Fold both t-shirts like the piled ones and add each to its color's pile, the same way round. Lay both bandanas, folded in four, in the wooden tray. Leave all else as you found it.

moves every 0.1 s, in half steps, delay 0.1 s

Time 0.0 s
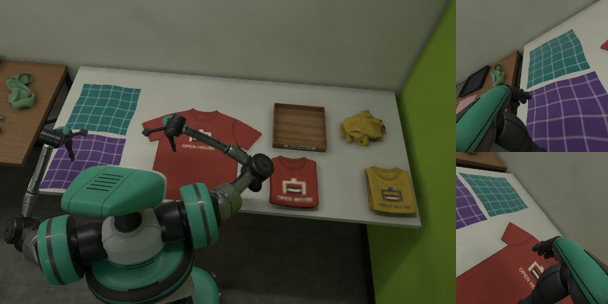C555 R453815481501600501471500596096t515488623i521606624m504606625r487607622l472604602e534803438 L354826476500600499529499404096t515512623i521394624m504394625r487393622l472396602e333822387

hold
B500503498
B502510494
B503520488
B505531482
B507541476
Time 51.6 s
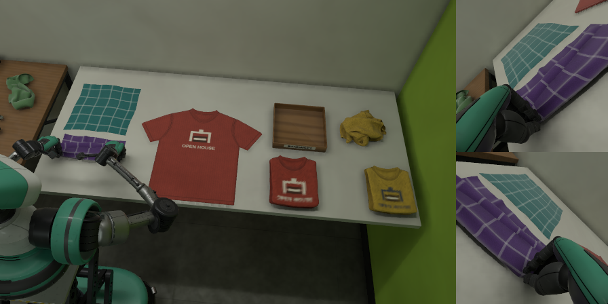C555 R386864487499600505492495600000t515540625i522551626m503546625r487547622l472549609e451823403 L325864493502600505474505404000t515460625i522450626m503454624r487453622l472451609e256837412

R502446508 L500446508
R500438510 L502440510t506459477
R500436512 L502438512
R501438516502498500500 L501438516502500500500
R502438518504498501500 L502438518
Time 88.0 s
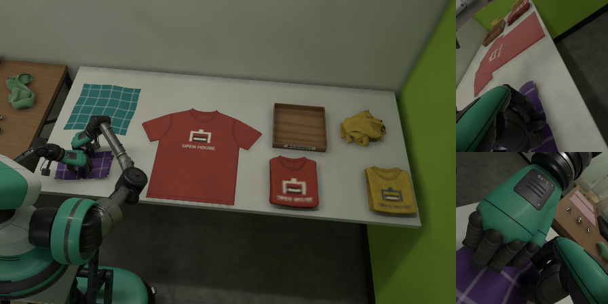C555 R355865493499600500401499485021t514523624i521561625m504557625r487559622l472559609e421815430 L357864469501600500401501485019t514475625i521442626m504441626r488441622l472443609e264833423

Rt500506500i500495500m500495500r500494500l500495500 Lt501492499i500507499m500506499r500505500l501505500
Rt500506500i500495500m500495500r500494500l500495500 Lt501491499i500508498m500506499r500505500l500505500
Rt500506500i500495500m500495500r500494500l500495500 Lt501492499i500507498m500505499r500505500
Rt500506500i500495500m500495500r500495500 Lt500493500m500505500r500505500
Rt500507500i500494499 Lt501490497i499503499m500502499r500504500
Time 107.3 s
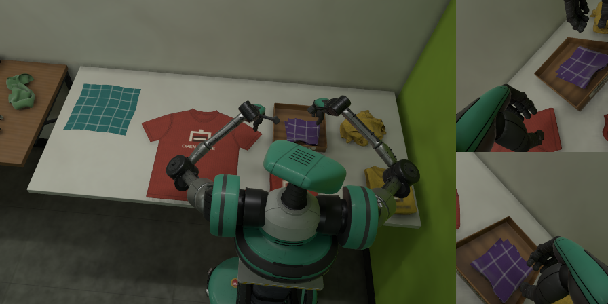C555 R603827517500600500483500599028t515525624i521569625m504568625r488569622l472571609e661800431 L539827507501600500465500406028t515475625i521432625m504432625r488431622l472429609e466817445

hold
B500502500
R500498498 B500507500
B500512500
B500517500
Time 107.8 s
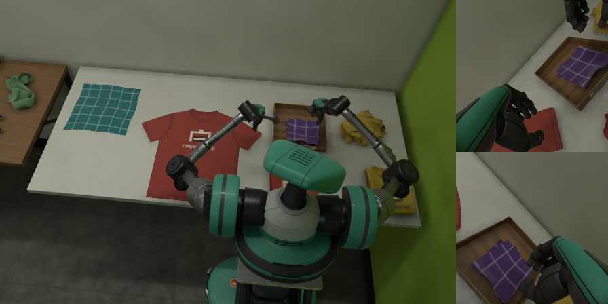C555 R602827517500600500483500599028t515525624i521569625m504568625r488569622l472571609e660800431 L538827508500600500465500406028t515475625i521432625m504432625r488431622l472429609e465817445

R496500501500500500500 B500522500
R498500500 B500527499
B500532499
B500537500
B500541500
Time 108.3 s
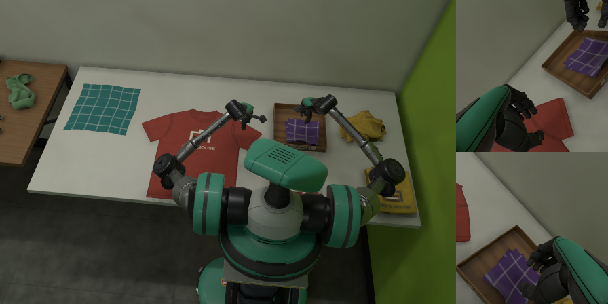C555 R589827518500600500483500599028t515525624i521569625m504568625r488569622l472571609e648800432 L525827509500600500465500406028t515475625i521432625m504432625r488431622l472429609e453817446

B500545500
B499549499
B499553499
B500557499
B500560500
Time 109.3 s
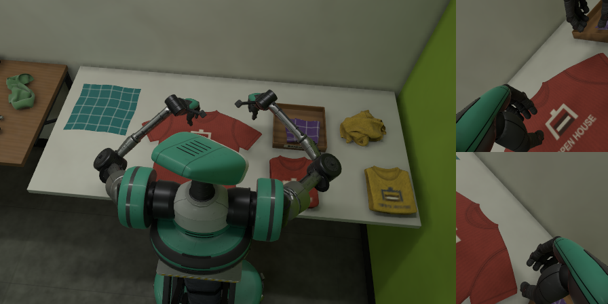C555 R532827523500600500484500599028t515525624i521569625m504568625r488569622l472571609e593800437 L469827514500600500465500406028t515475625i521432625m504432625r488431622l472429609e398817451

B500572499
B500572499
B500573500
B500573499
B500573499
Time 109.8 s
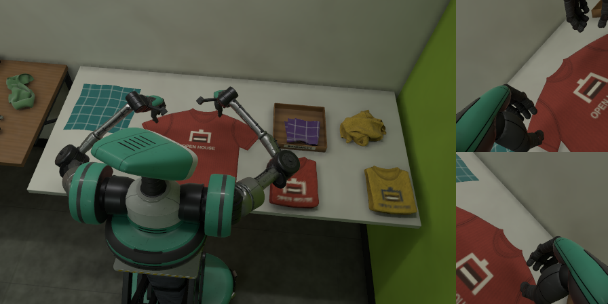C555 R496827526500600500484500599028t515525624i521569625m504568625r488569622l472571609e557800440 L432827517500600500465500406028t515475625i521432625m504432625r488431622l472429609e362817455

B499572499
B499571500
B500569499
B500567499
B500565499
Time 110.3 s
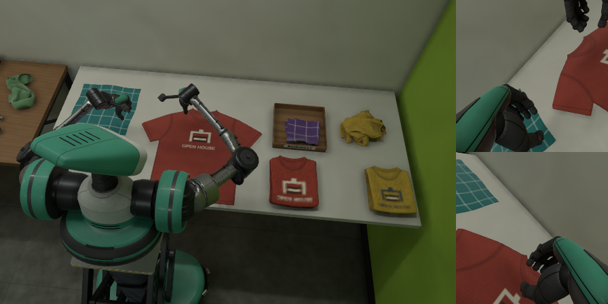C555 R460827529500600500484500599028t515525624i521569625m504568625r488569622l472571609e521800443 L397827521500600500464500407028t515475625i521432625m504432625r488431622l472429609e326817459

B500563500
B500560499
B499556499
B499553499
B500549500
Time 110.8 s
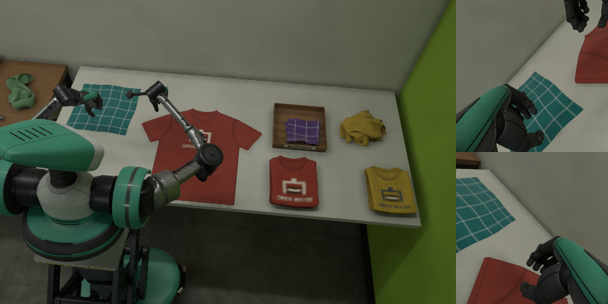C555 R430827532500600500485500599028t515525624i521569625m504568625r488569622l472571609e490800446 L366827524501600500464500407028t515475625i521432625m504432625r488431622l472429609e295817462

B500545500
B500541500
B500537499
B500532500
B500527500
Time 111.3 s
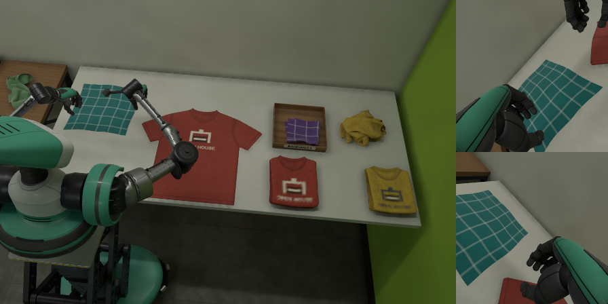C555 R409827534500600500485500599028t515525624i521569625m504568625r488569622l472571609e468800448 L345827526501600500464500407028t515475625i521432625m504432625r488431622l472429609e273817464

B500522500
B500517499
B500512500
B500507500
hold
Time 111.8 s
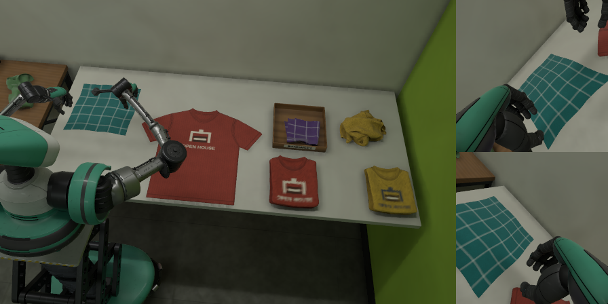C555 R400827535500600500485500599028t515525624i521569625m504568625r488569622l472571609e457800449 L336827527501600500464500407028t515475625i521432625m504432625r488431622l472429609e262817465

hold
hold
hold
hold
R495502507t500497500i500502500m500502500r500503500l500503500 L497502513t500501499i500498500m500498500r500498500l500498500
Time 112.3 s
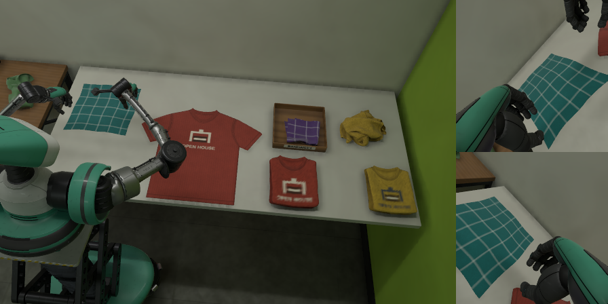C555 R400827535500600500485500599028t515525624i521569625m504568625r488569622l472571609e456800449 L336827527500600500464500407028t515475625i521432625m504432625r488431622l472429609e261817465

R493506516500502500500t500492500i500508500m500508500r500508500l500508500 L496504527500498500500t500507499i500493500m500492500r500492500l500492500
R489510527500504500500t500488500i500511500m500512500r500512500l501509500 L491510547500496500500t500512500i500489500m500488500r500488500l500488500
R487514533502504500500t500491500i500509500m500509500r500509500 L488516558502494500500i500491500
R485520536502504500500l500504500 L487522564502494500500
R485524538502504500500l500503500 L489524564502494500500
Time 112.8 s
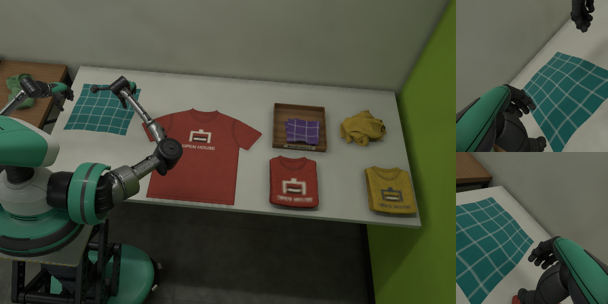C555 R397829541500600500487500599051t515514624i521579625m504580625r488580622l473580609e453801452 L334830537500600500467500406050t515486625i521421625m504420625r488420622l472418609e263817467

R485528536 L490528561502494500500
R487532535502504500500 L490532559502494500500
R489538533502504502500 L491538555502494500500
R490542533502504502500 L493542553
R492546530 L496546550502496500500
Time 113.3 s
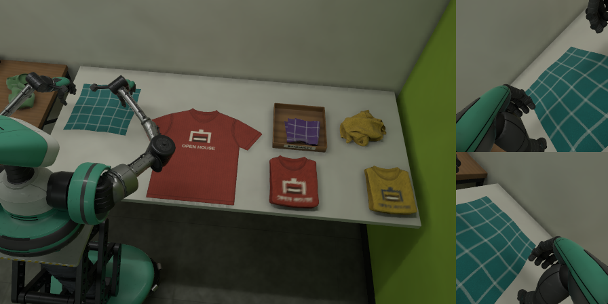C555 R394838550500600501490499600052t515513624i521580625m504580625r488581622l473582609e446803457 L331838552500600501471501404052t515487625i521420625m504419625r488419622l472417609e268816470

R492550528502502500500 L496550548502496500500
R496556527 L498554541
R497558525500502500500 L499558535
R500554520 L501556526
R499548513 L502550518
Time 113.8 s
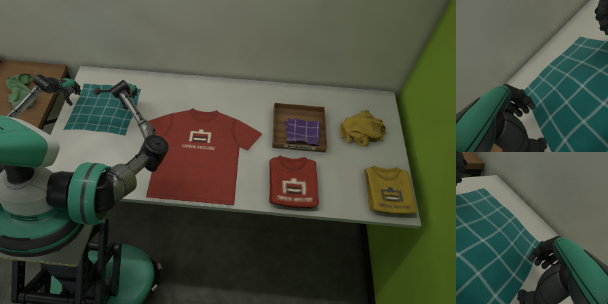C555 R393851557500600501491499600052t515513624i521580625m504580625r488581622l473582609e439807460 L331851563501600501473501404052t515487625i521420625m504419625r488419622l472417609e274818471

R502538508 L502538510
R501528504 L501528506
R500514502 L502514502
Re502496502
hold
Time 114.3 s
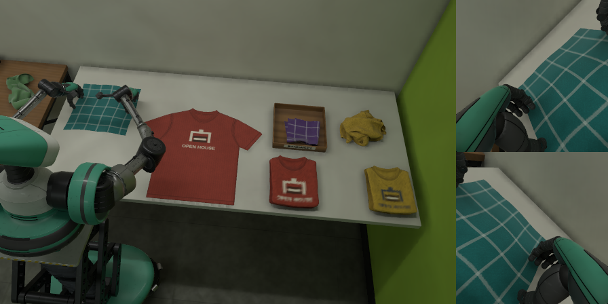C555 R393859559500600501491499600052t515513624i521580625m504580625r488581622l473582609e436810460 L331859565501600501473501404052t515487625i521420625m504419625r488419622l472417609e277820471

R502498500
hold
R500502500 L498504500
R500506498 L500508500
R500512498 L500512500
R500516498 L500514500
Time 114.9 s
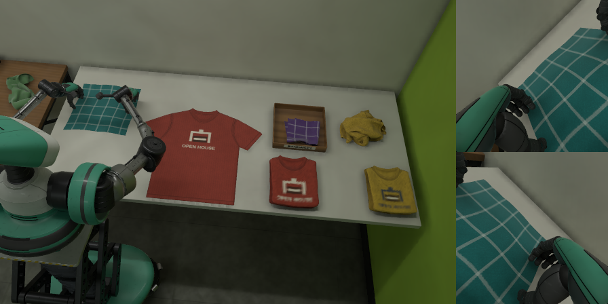C555 R393860559500600501491499600052t515513624i521580625m504580625r488581622l473582609e436810460 L331860565501600501473502404052t515487625i521420625m504419625r488419622l472417609e277820471

R500518498 L500518500
R500518498 L500518502
R500516498 L500516502
R500514498 L500514500
R500510498 L500510500
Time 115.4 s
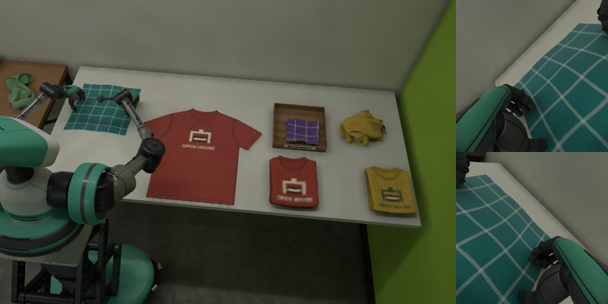C555 R393864559500600501491499600052t515513624i521580625m504580625r488581622l473582609e435811459 L331864566501600501473501404052t515487625i521420625m504419625r488419622l472417609e278821470

R500506498 L500508500
hold
Lt500499500
hold
Lt501499500
Rt500503501i500497500m500497500r500497500l500496500 Lt501496500i500503500m500503500r500503500l500503500
Rt500505500i500495500m500495500r500495500l500494500 Lt501495500i500505500m500505500r500505500l500505500
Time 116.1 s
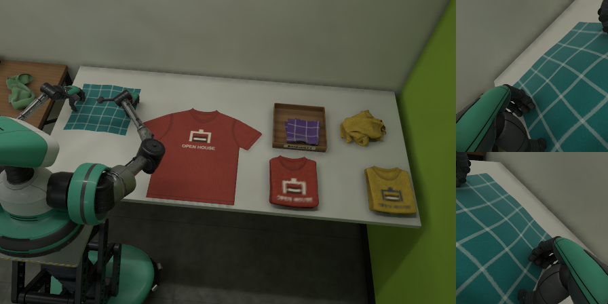C555 R393865558500600501491499600051t515514624i521580625m504580625r488581622l473582609e435812459 L331865566501600501473501404052t515487624i521420625m504419625r488419622l472417609e279821470

Ri500495500m500495500r500495500l500494500 Lm500505500r500505500l500505500
Rt500505500i500495500m500495500r500495500l500494500 Lt500495500i500505500m500505500r500505500l500505500
Rt500504500i500495500m500495500r500495500l500494500 Lt500495500i500505500m500505500r500505500l500505500
Rt500504500i500495500m500495500r500494500l500495500 Li500505500m500505500r500505500l500505500
Rt500505500i500495500m500495500r500494500l500495500 Lt500495500i500505500m500505500r500505500l500505500
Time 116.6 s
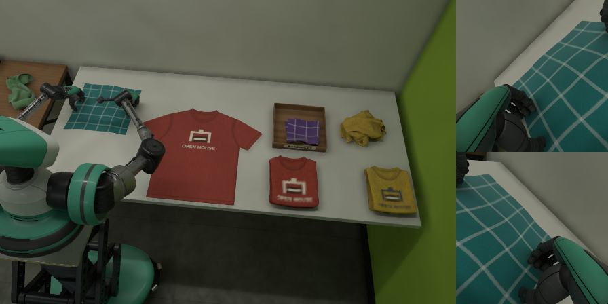C555 R393865558500600501491499600040t515518624i521573625m504573625r488574622l473573609e435812459 L331865565501600501473501404041t515484624i521427625m504427625r488427622l472425609e279821470

Ri500495500m500495500r500494500l500495500 Lt501495500i500505500m500505500r500505500l500505500
Rt501505500i500495500m500495500r500494500l500495500 Lt501495500i500505500m500505500r500506500l500505500
Rt501505500i500495500m500495500r500494500l500496500 Lt501495500i500505500m500505500r500506500l500505500
Rt500505500i500495500m500495500r500494500l500496500 Lt500495500i500505500m500505500r500506500l500505500
Rt500505500i500494500m500495500r500494500l500496500 Lt500494500i500505500m500505500r500506500l500505500
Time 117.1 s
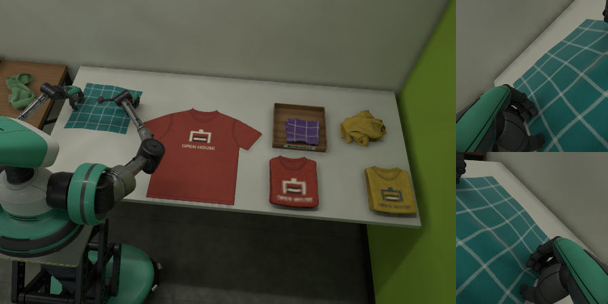C555 R393865558500600501491499600028t515523624i521565626m504565625r488564622l473565609e435812459 L331865565501600501473501404029t515479624i521435625m504435625r488435622l472433609e279821470

Rt500506500i500494500m500495500r500494500l500496500 Lt500494500i500505500m500505500r500506500l500505500
Rt500506500i500494500m500495500r500494500l500496500 Lt500494500i500505500m500505500r500506500l500505500
Rt500506500i500494500m500495500r500494500l500496500 Lt500494500i500505500m500505500r500506500l500505500
Rt500506500i500494500m500495500r500494499l500496500 Lt501494500i500505500m500505500r500506500l500505500
Rt500506500i500493500m500495500r500494499l500496500 Lt501494500i500505500m500505500r500506500l500505500
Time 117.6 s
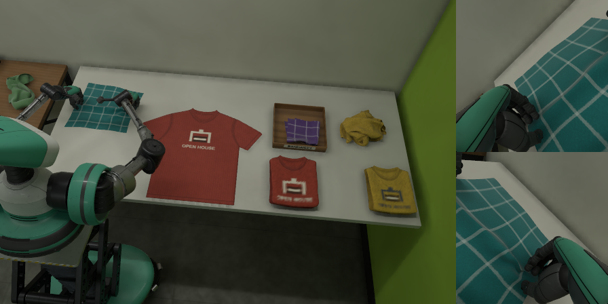C555 R393865558500600501491499600013t515530625i521557626m504557625r488554622l472559609e435812459 L332865565501600501473502404014t514472625i521443626m504443625r488445622l472441609e279821470

Rt500507500i500492499m500495500r500495500l500496500 Lt501494500i500506500m500505500r500506499l500505500
Ri500492498m500494500r500496500l500496500 Lt500493500i500506499m500506500l500505500
Rt501503499i499496499m500494500l500496500 Lt500492499i500507498m500506499r500503500l500505500
Rt501511497i499495498m500498499l500495500 Lt500491499m500505499l500504500
R500508500t503527490i498486494m500494496 Lt500491499
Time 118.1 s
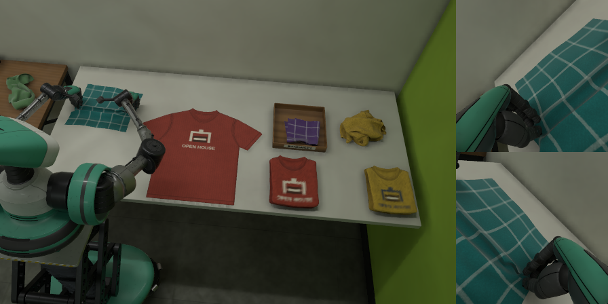C555 R393865558500600502491498600001t514534625i522550625m504550626r488547621l472553609e435812459 L332864566501600502473502404000t515466625i521450626m504451626r488452621l472449609e279821470

Rt505540481i497479490m501491494 Lt501490497i500504499
Rt506542477i497476487m501489493 Lt503474490i498513495m501507497
Rt506542477 Lt505462480i497521490m501511494
Ri496477488 Lt506459477i498524488m501512493
hold
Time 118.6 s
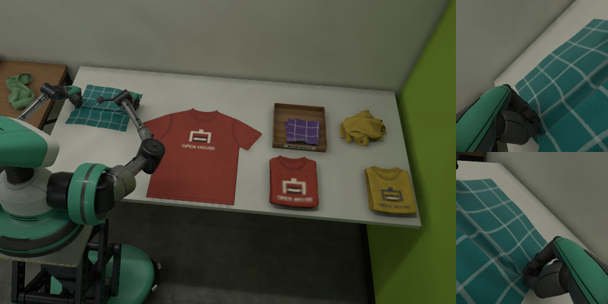C555 R392865558500600502491498600000t515537625i521550626m506550625r488547621l472549609e435812459 L332865566501600502473502404000t515462625i520450626m505453626r488453622l472451609e279821470

Rm499488494
Lt505459477
Rr501495498 Lm500512493
hold
hold
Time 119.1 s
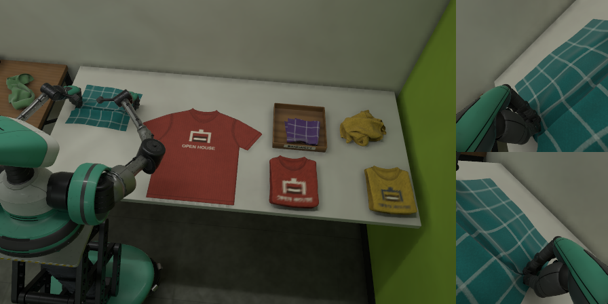C555 R392864558500600502491498600000t515538624i522550626m507552626r488546621l472549609e435812459 L332865566501600502473502404000t515461625i521450626m505453626r488453622l472451609e279821470

Li497525487
hold
hold
hold
hold
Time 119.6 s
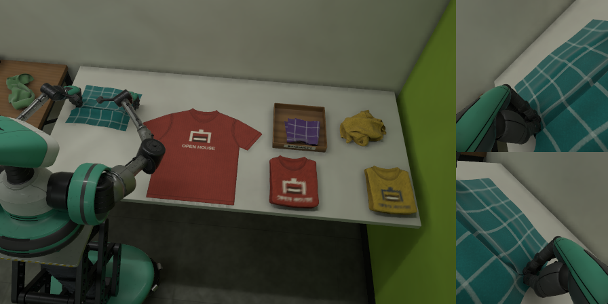C555 R392864558500600502491498600000t515539624i522550626m507552626r489542619l472549609e435812459 L332865566501600502473502404000t515460625i522450626m503455625r488453622l472451609e279821470

hold
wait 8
R502496502 L498496500
R502482500 L498482498e491490504
R502462500 L498462498t505460477
R502446500 L497444496
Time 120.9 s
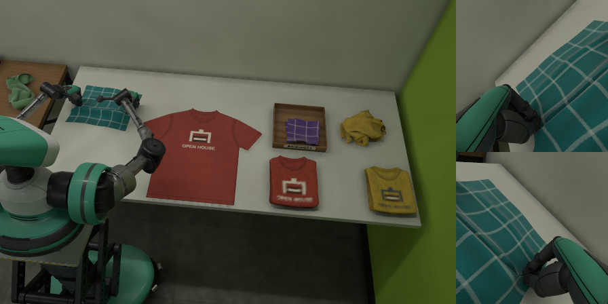C555 R392862558500600501492499600000t515539624i522550626m507552626r489542620l472549609e436811459 L331863565501600501473502404000t515459624i522450626m503455625r488453622l472451609e278821470

R501438496502500500500t506538478 L499436494502500500500
R499438494 L498438490
R500438490504500501500t506535479 L497442486504500499500
R501442484506500501500 L498442482506500499500
R502442479510500500500e530484488 L497442478508500498500
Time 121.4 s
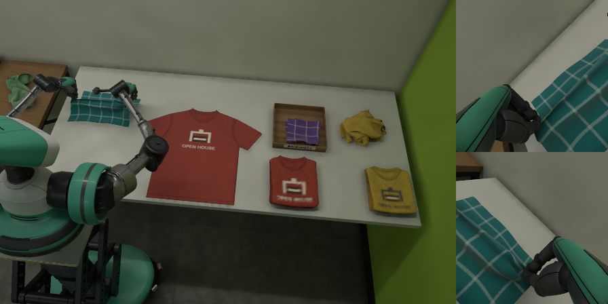C555 R393847557500600504492496600000t514542623i522547624m507553626r489542619l472549609e439807459 L331847563501600504473504404000t515459624i522450626m503455625r488453622l472451609e275817471

R499442478510500500500e530482488 L497442476510500498500
R499442478510500500500 L497444476509500496500
R498446480508500500500 L497446478509500496500
R499448484509500502500 L498448482508500498500
R499456486509500502500 L498456482508500498500
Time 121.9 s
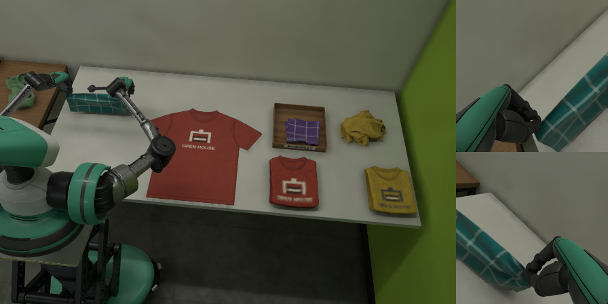C555 R392833552499599513492487599000t514542623i522546624m507553626r489542619l472549609e446804456 L331833558504599513474513404000t515459624i522450626m503455625r488453622l472451609e269817470

R500466488506500501500 L499466486506500499500
R500476492504500499500 L498476490504500499500
R499486496
L500496498
R500500500
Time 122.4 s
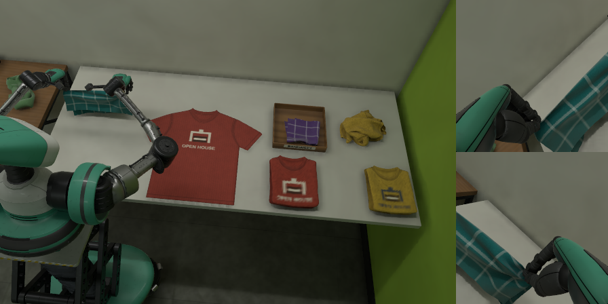C555 R392826550499599517492483598000t514542623i522546624m507553626r489542619l472549609e448802455 L330827556504598517474517405000t515459624i522450626m503455625r488453622l472451609e266816469

hold
hold
hold
hold
hold
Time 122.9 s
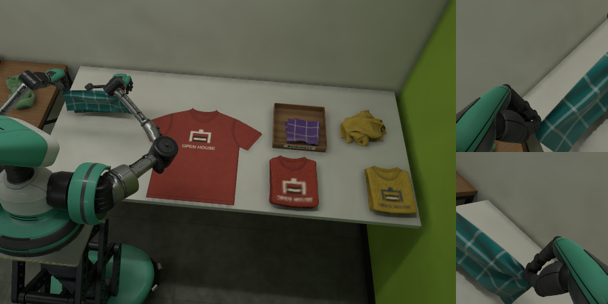C555 R392826550499599517492483598000t514542623i522546624m507553626r489542619l472549609e448802455 L330827556504599517474517405000t515459624i522450626m503455625r488453622l472451609e266816469

hold
hold
hold
hold
hold
